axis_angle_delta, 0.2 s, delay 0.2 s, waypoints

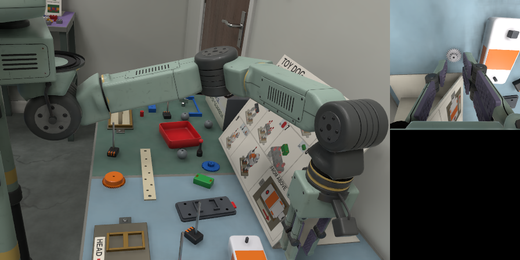R 564 -435 62, 2 9 -100, -96 29 0, 26. Base. Camera 171 -737 497, 42 78 -46, 90 -43 10

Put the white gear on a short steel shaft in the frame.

position: 0.3 0.2 -3.3; rotation: -0.78 -0.23 0.58 0.4
base: 0.0 0.0 0.0
